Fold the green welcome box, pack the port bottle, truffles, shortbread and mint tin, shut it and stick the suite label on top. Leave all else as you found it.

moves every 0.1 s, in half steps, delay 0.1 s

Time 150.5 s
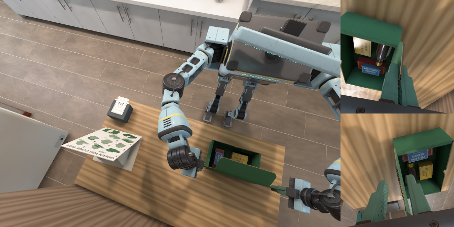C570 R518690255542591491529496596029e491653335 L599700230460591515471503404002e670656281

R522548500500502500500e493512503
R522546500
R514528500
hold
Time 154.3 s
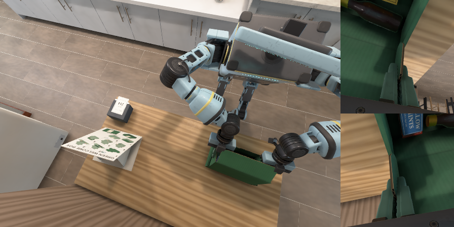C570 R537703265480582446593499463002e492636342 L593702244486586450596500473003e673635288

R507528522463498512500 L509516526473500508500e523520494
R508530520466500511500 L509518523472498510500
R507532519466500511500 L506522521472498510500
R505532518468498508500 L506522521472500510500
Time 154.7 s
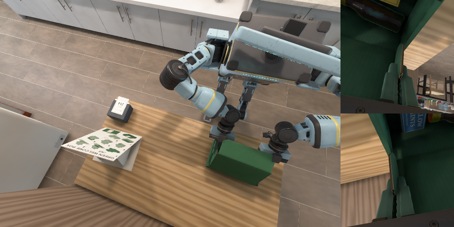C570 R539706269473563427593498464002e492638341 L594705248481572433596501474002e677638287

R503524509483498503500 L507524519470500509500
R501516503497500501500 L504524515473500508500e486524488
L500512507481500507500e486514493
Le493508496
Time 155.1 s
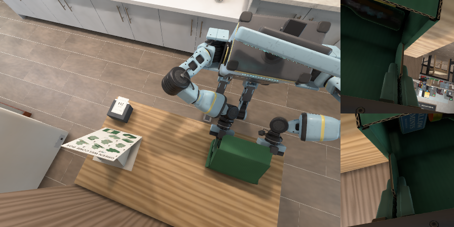C570 R539710271470548418593498464002e494644336 L596710252476554419596503473003e676644284

hold
R500502500
R500502500505500496518
hold
hold
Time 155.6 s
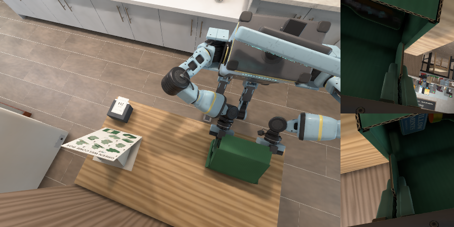C570 R539710271470548418593498465003e493644337 L596710253476551418596503474002e675645284

hold
R501496506
R510476536502496501500e496478514
R517456564503488502500e486460532
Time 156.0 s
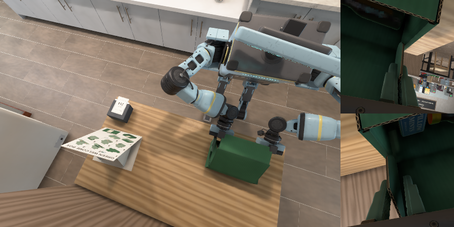C570 R540710271471550419594497465020e493643337 L596710253475551417596503473002e675645284

R513448564511474505500e454472558
R504450548518460509508e431494579
R502458533521454512500e427510581
R508462524521452512516e437518573
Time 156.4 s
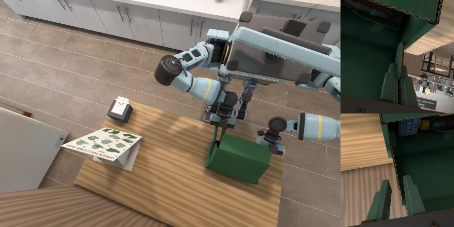C570 R542700284484556419598503482021e484638349 L596710252475550417596503473002e675645284

R513464521521452512500e453520560 L500500500
R513466521521452512508e464518550
R512468518521452512500e474512538
R514468514519452511509e483510525
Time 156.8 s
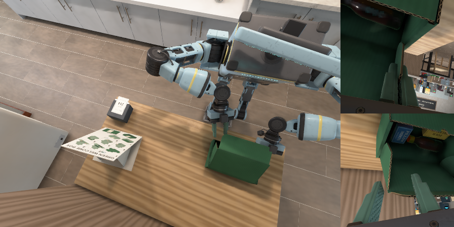C570 R545692289506568427597512519045e473642363 L596710252475550417596503473002e675645284

R516470506521452512500e496502507
R516476494521452512509e508492491
R522480478521452512500e520488470
R522484467521452512509
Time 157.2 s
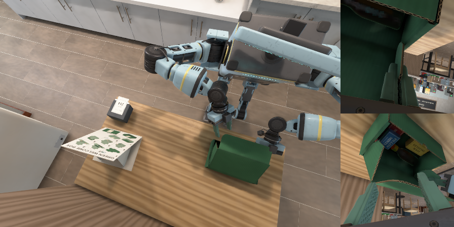C570 R548685290524580444583513554063e472642365 L596710253475551417596503473002e675645284

R524486461521452512500
R523486458521452512509
R523486458519452511500
R526492455519454511503
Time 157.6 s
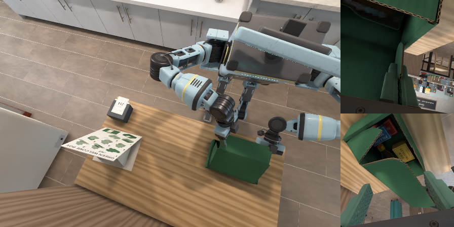C570 R553682282532589469557508582081e480641352 L596710253475550417596503473002e675645284

R534512446515464510500
R539532437508478506500
R525542459503490502500
R507540486 L500500500498500499518
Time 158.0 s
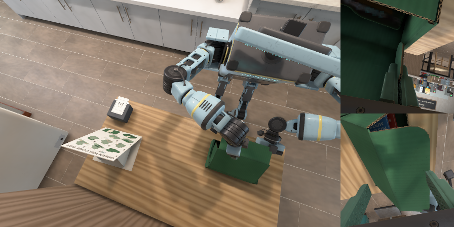C570 R560684270533594489532500595084e494643336 L596710253475550417596503473002e675645284

R498524499
L498500499499500502500
hold
R498502499 L504496505
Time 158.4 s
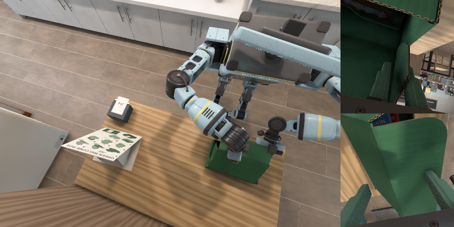C570 R561689269533594489531500595084e495646334 L596710253475550417596503473020e675645284

L519476532507500497500
L539456553515502496500
L555454532529502493500e586472533
R502506501 L563468496545504489517e605496537
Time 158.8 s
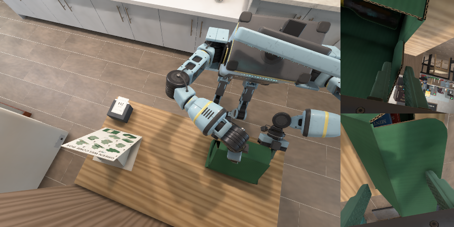C570 R561689268533594489531500595084e495646334 L599707257475553419596503473020e680641286

R503508499 L552488458554506488500e581504530
R501512498 L534500434554506488528e539506514
R498516499 L519508424551504488500e496508495
R498516499 L513514420547504488527
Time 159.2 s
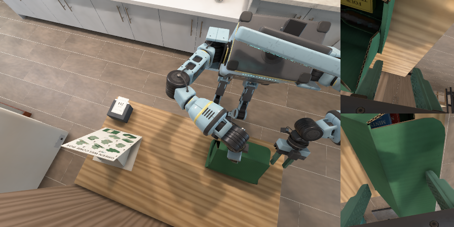C570 R561690269533594489531500595084e495647334 L611702252480582446595504470051e696641292

R498514499e500498500 L504516421543506490500
R498512499 L501516431537504491500
R500510500 L496518437534504492515
R500514500 L469528446529504493500
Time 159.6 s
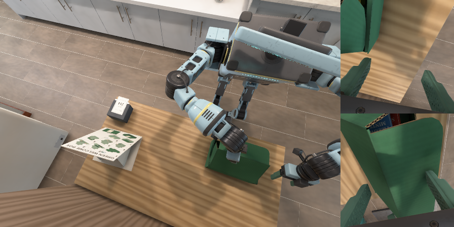C570 R561693268533594489532500595084e495647334 L612705237485595474595507469078e686645286

R498516499 L437542453521502494514
R498516499 L421550464515500496500
R499516502 L415552472509500497504
R499514502 L412550492506500499500
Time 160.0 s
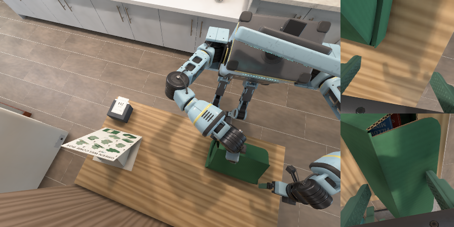C570 R561696268533594489532500595084e494648334 L601713226489599496595509469106e662654281

L407548513504500498500
L410544531
L411540544
L442526540
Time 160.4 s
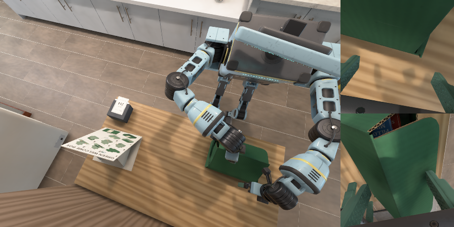C570 R561697269533594489532500595084e494649334 L581723228491600500595509469110e640664283

L480510530
L504500515
hold
hold
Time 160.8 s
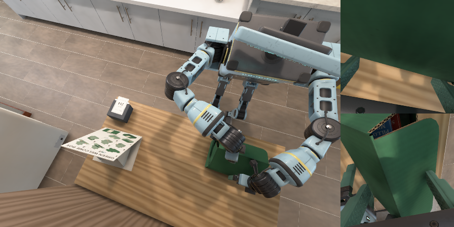C570 R561697269533594489532500595084e494649334 L574727235491600499595508469110e639664283

R501514498508500498500
R501528498515500496497
R501534498515500496500
R499530497509500497496
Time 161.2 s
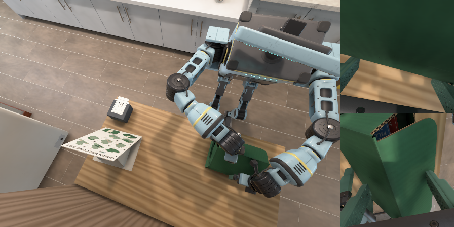C570 R561700269535594495531493595081e495651332 L574727235491600499595508469110e639664283

R499526494493500503500
R497526493476500508490
R498522492469500511500
R499522494469500511490
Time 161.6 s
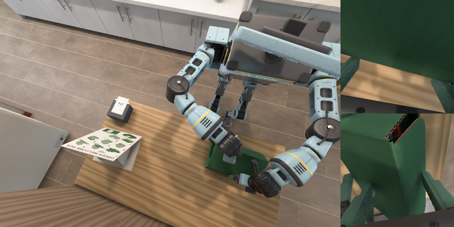C570 R561705268533594491531498595069e494653333 L574727235491600499595509469110e639664283

R500522500467500509500
R501526506470500509496e483486518
R502526508473500508500
R502528511476500508500
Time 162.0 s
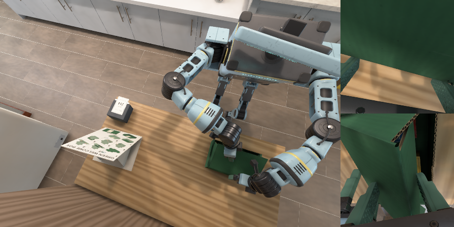C570 R561710268526592469531522593057e490651336 L574727235491600499595509469110e639664283

R502528511477500506500
R502526511481498507500
R502518508489498505500
R502510504497500501496
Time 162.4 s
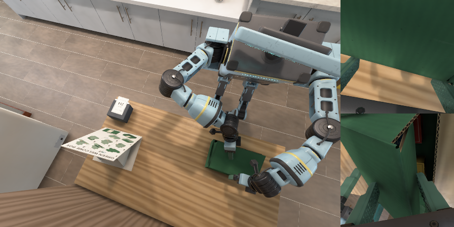C570 R561714270521586454529539587057e488651338 L574727235491600499595509469110e639664283

R501504503503500499509
R501504503503500499490
hold
R501504503503500499505
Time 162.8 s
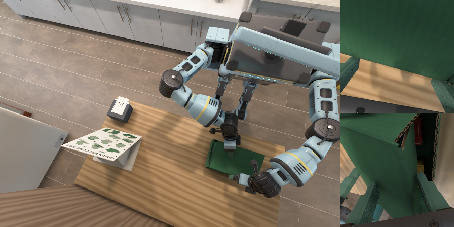C570 R562715270520585452528542586056e488651338 L574727235491600499595509469110e639664283

R501504503503500499508
hold
hold
hold
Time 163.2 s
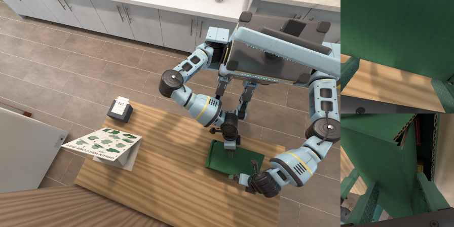C570 R562716270521585452528542586058e488651338 L574727235491600499595509469110e639664283

R503502509515502496515
R507502519527502492531
R508502524533500491500
R507502522530500491500
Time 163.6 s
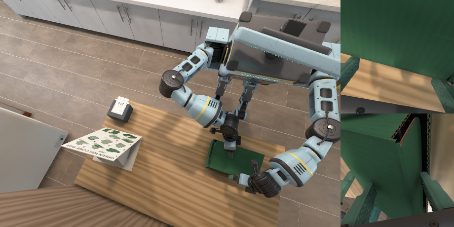C570 R562716273523589460530532590074e488651338 L574727235491600499595509469110e639664283

R506508516519500493500e502504497
R504520512 L501494498
R503524509 L513462487
R502526508 L531430475
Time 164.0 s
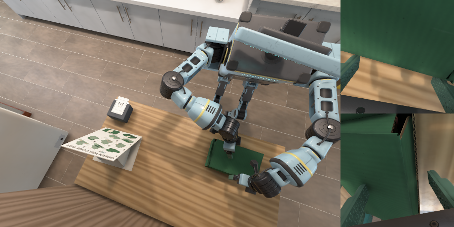C570 R563717276527592473531518593090e489652337 L574726235491600499595508469110e639664283

R503526507 L558426474
R501528506 L577442482
R502526504 L589456492e590458495
R501520503 L594464507
